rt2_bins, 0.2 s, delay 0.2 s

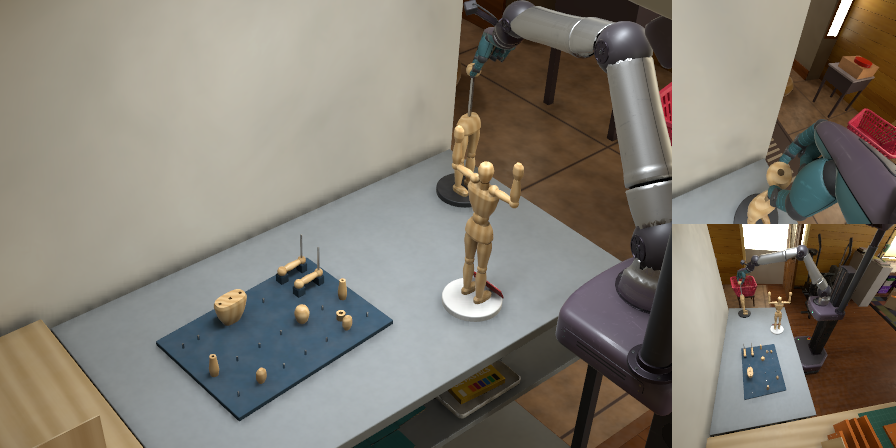R 757 -216 351, 29 24 -93, 64 -77 1, 16, tips 14 25 124, 15 67 125, 6 45 63, -10 43 56, -22 42 51. Base. Camera -703 1328 1517, 62 -49 -61, -62 -79 0

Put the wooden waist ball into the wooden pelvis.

0 128 128 127 128 128 128 252 128 128 128 128 128 128 128 128 128 128 128 128 128 128 128 128 128 128
